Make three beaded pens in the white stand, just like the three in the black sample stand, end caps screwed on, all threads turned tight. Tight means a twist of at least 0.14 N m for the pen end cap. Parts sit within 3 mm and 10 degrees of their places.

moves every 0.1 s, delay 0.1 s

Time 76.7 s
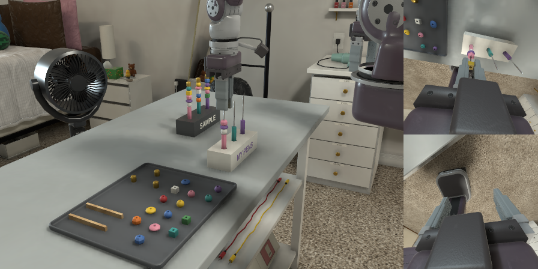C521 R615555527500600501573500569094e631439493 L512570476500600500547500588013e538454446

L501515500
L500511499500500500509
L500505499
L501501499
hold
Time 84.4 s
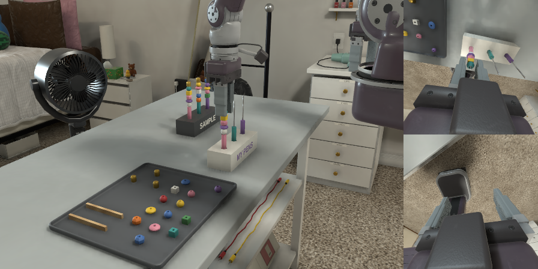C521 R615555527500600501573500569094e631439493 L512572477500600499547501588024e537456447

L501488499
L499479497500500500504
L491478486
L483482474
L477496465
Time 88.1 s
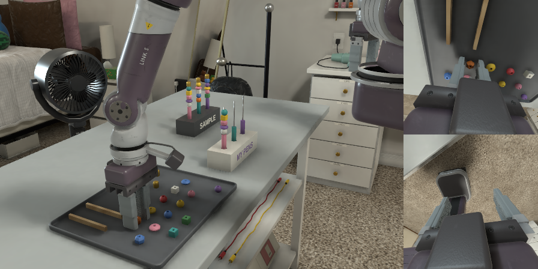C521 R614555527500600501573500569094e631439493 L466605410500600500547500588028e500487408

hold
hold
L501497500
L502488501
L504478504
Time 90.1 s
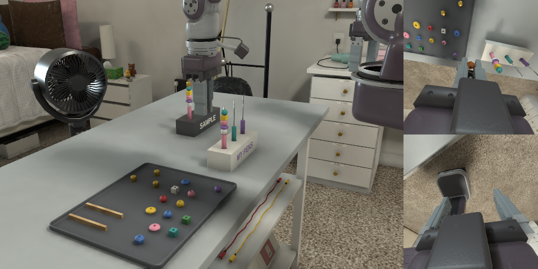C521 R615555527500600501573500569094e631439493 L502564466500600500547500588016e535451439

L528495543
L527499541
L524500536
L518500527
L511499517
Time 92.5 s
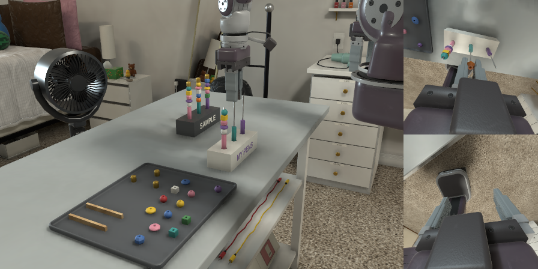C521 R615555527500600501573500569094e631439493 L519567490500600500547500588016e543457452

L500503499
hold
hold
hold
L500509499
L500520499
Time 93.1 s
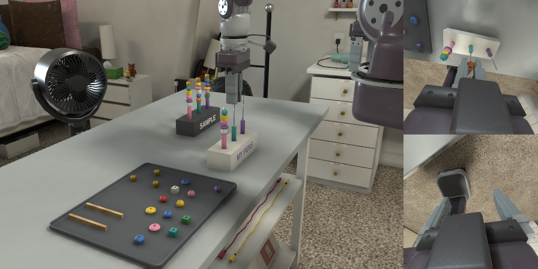C521 R615555527500600501573500569094e631439493 L519569490500600500547500588016e543458453

L501527499
L501528499
L501523498
L500517499501500500509
L500508499
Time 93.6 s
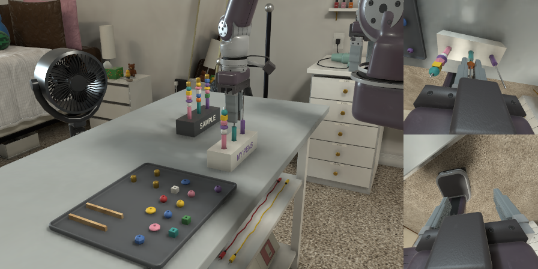C521 R615555527500600501573500569094e631439493 L519582490500600500547500588016e539467458

hold
L501499499
L501498499
L500487499
L500474499
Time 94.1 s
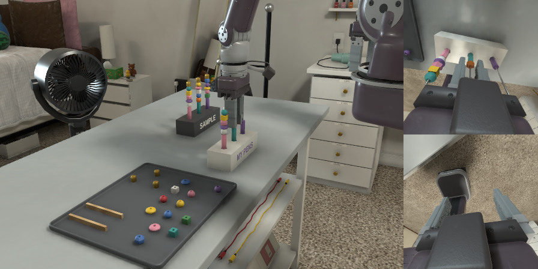C521 R615555527500600501573500569094e631439493 L519583490500600500547500588025e540466457

L501461499
L499454497500500500503
L493462484
L486476469
L479488459
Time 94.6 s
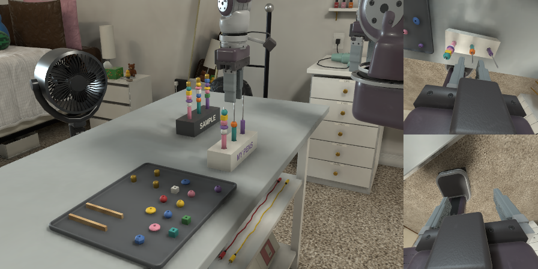C521 R615555527499600500573500569094e631439493 L517564485500600501547499588028e543452446

L476497453
L477505451499501500500
L477511452
L478518454
Re500500499 L479524456e473510486
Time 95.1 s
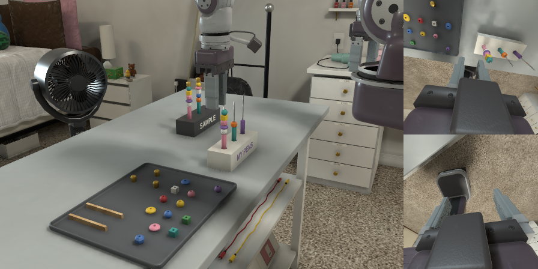C521 R615555527499600500573500569094e631439493 L504566461501600501548499588028e533451434

L480527458
L481530458
L481530459
L481529459
L480529459
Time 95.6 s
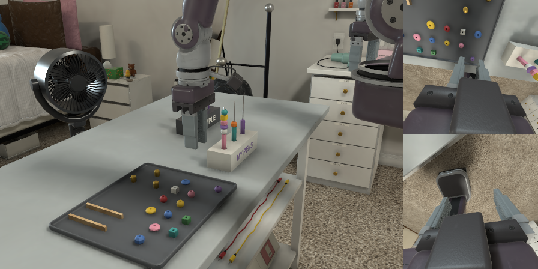C521 R615555527500600501573500569094e631439493 L492581438501600501548499588028e517462425

L481529460
L482529461
L483526464
L487519473
L492512483
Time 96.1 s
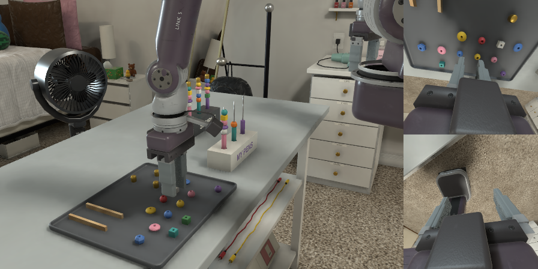C521 R614555527500600501573500569094e631439493 L482597418501600501548499588028e506475413

L497505492
L500501497
hold
hold
hold
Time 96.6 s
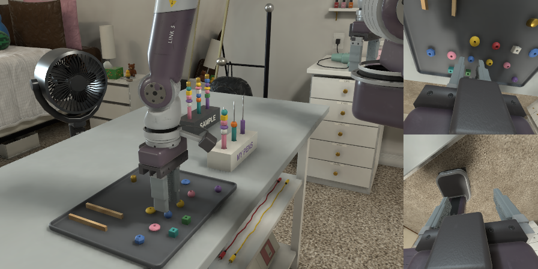C521 R614555527500600501573500569094e631439493 L480599415500600500548500588028e505476412

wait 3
L502499500
hold
L501499500
hold
Re502504495 L500503500
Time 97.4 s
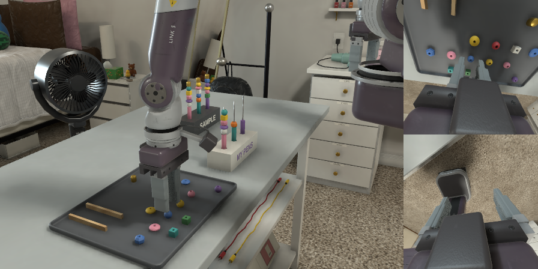C521 R614555527500600501573500569094e631439493 L481599415500600500548500588028e505476412

L500511500
L501513500
L501511500
L501507500
L501502500
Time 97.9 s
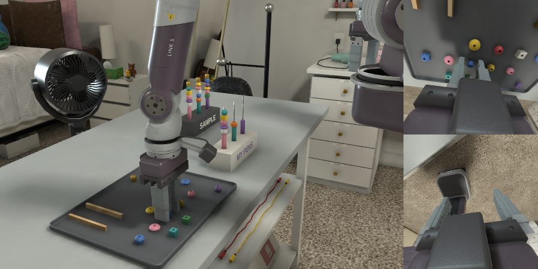C521 R614555527500600501573500569094e632440492 L480605415500600500548500588028e504482412

hold
hold
L501499499501500500485
hold
hold
hold
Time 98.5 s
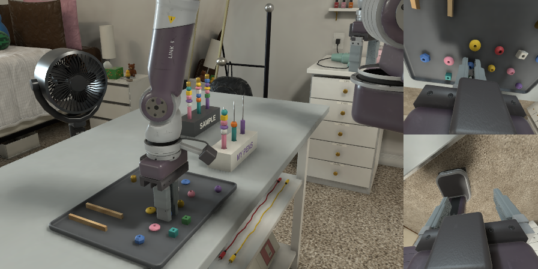C521 R614555527500600501573500569094e632440492 L480605415500600501548499588014e504482411

L501493501
L502482502
L506474510
L513470524
L517469533
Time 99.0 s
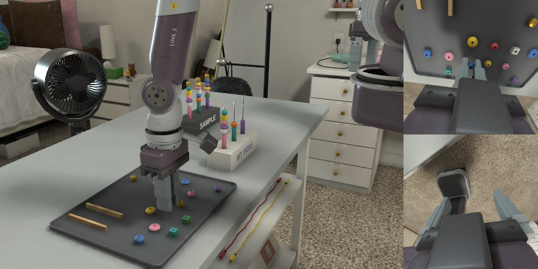C521 R614555527500600501573500569094e632440492 L482597418500600501548499588015e509473415

L519470537
L520471538
L520470538
L520471538
L520470539
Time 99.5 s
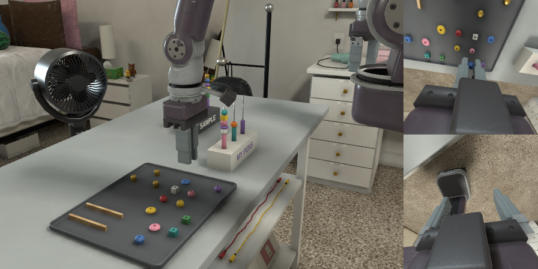C521 R614555527500600501573500569094e632440492 L492581439499600500548500588015e522459428

L520471539500500499500
L519471539
L520474540
L521478541
L522483543
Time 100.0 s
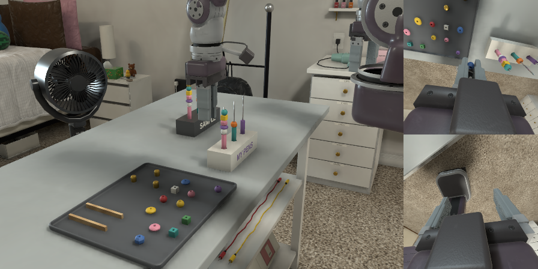C521 R615555527500600501573500569094e632440492 L504566461500600500548500588015e536451436

L522490545
L522496545
L521499542
L518500535501500500500
L512500524
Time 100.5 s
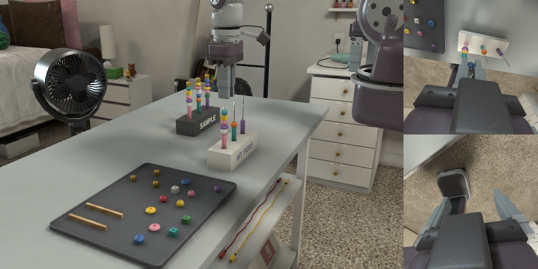C521 R615555527500600501573500569094e632440492 L515562485500600500548500588015e544454447

L507500514
L503500505
hold
hold
hold
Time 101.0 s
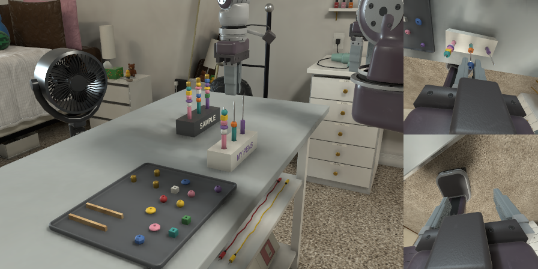C521 R615555527500600501573500569094e632440492 L518562490500600501548500588015e544455449

hold
L500499499
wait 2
L500501498
L501503498
L502504498
L502504499
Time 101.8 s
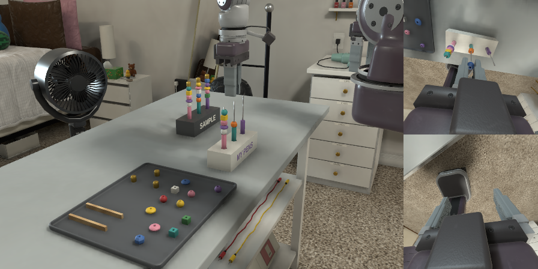C521 R615555527500600501573500569094e632440492 L518563490500600501548499588015e544455449

L502504499
L502504499
L502504498
L501504498
L500505499
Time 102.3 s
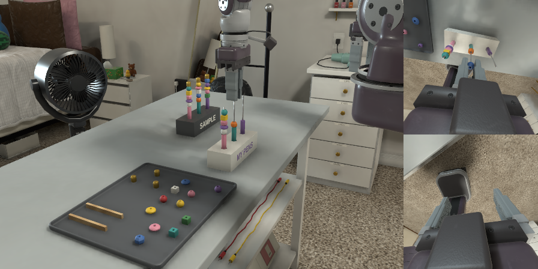C521 R615555527500600501573500569094e632440492 L519566489500600501548499588015e544456451

L500505499
L500503499
hold
hold
hold
L501507499
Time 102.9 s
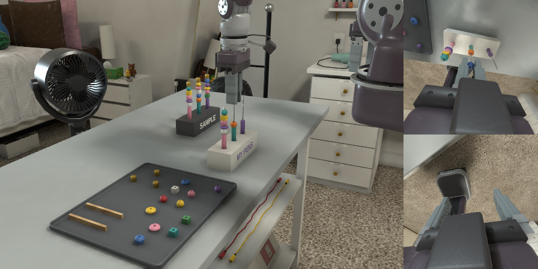C521 R615555527500600501573500569094e632440492 L519568489500600501548499588015e543457451

L501516499
L501522500
L500522500
L501518499
L501512499500499500509
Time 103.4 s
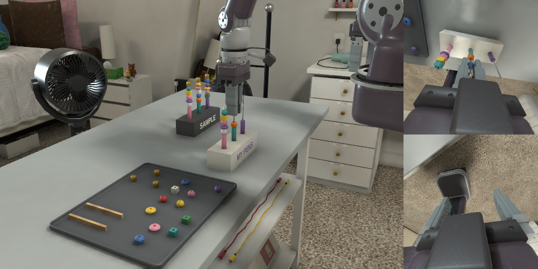C521 R615555527500600501573500569094e632440492 L519578490500600500548500588015e541464456

L501506499
hold
hold
L500497499
L500486499
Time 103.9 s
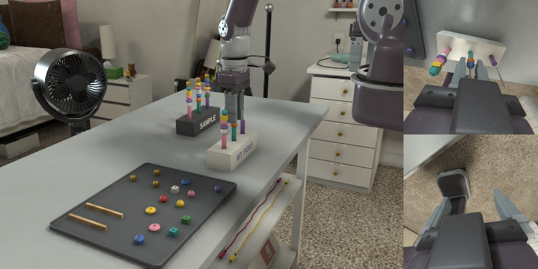C521 R615555527500600501573500569094e632440492 L519581490500600500547500588024e541465456

L500474499
L499461497
L496455493
L485468478
L474488463
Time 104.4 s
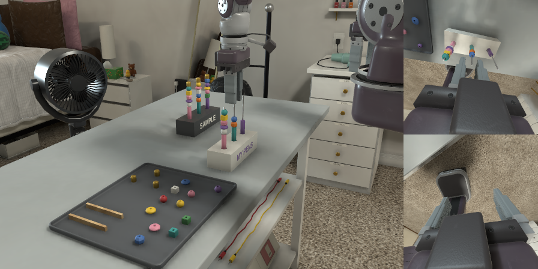C521 R615555527500600500573500569094e632440492 L517563488500600501547499588024e543453447

L468500456
L468507454
L470515457
L472524460
L475532464
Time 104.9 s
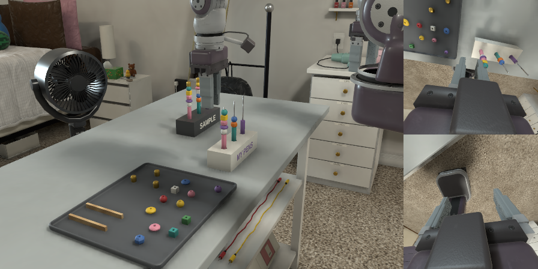C521 R615555527500600501573500569094e632440492 L500567465501600501547499588024e531455437

L477538467
L479541469
L479541469
L481539471
L482536474
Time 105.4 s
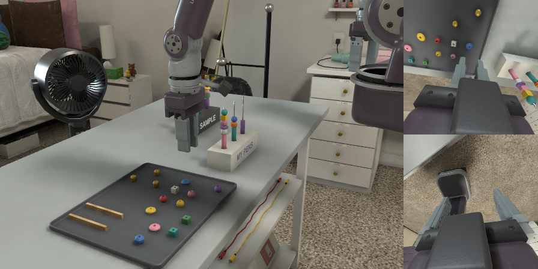C521 R614555527499600501573500569094e632440492 L488588448501600500547499588024e515471432

L487527480
L492518486
L496508493
hold
hold
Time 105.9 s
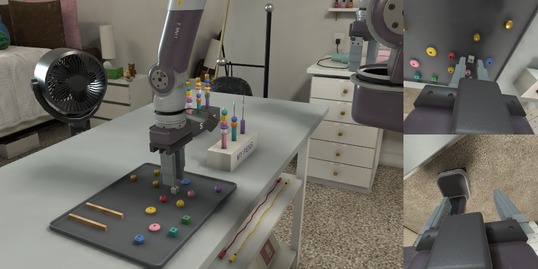C521 R614555527500600501573500569094e632440492 L482599440500600500547500588024e510479429

hold
hold
L501507500
L502514501
L502514501
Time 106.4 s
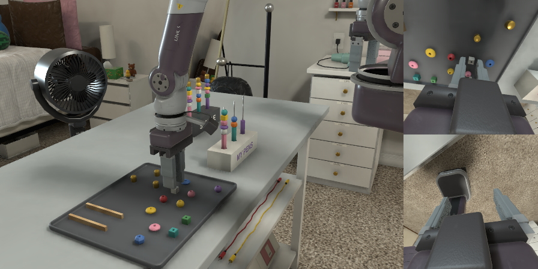C521 R615555527500600501573500569094e632440492 L482602441500600500547500588024e509482429

L501509500
L501504499
hold
hold
L500499500500501501487
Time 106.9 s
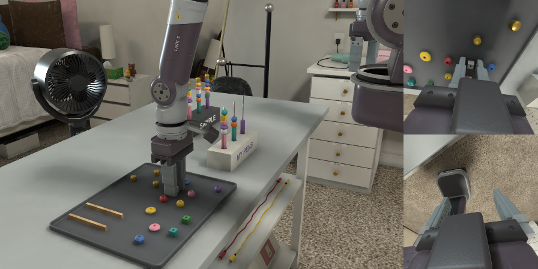C521 R615555527500600501573500569094e632440492 L483605440500600500547500588024e509484430

hold
L501499500500500500500
hold
L501497499
L501487500
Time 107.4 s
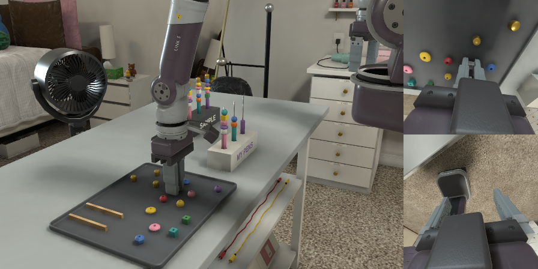C521 R614555527500600501573500569094e632440492 L482605441500600500547500588013e509483430

L503475504
L511465513
L518459522
L521458527
L521458529
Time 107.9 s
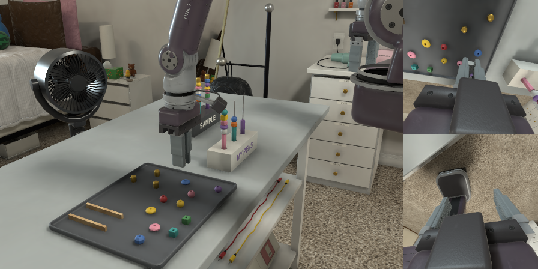C521 R615555527500600501573500569094e632440492 L489586449499600500547501588013e519468433

L521458529
L522459529
L524462532
L526468535
L529478539
